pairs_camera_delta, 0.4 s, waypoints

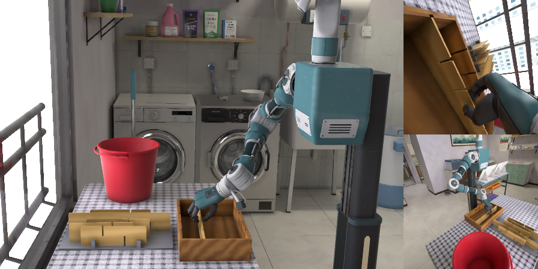R -1 297 1826, -17 74 65, -96 0 -26, 14, tips 16 33 123, 21 63 125, 5 62 124, -10 38 59, -21 37 55. Base. Camera 1502, 2 -97 -23

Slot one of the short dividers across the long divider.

position x=+0 y=-13 z=-4 grip=+1 thumb thumb_x=-1 thumb_y=-1 thumb_z=+1 index index_x=+0 index_y=+0 index_z=+1 middle middle_x=-1 middle_y=+0 middle_z=+2 ring ring_x=+0 ring_y=+0 ring_z=+0 little little_x=+1 little_y=+0 little_z=+0 | base forward=+0 left=+0 turn_left=+0.0
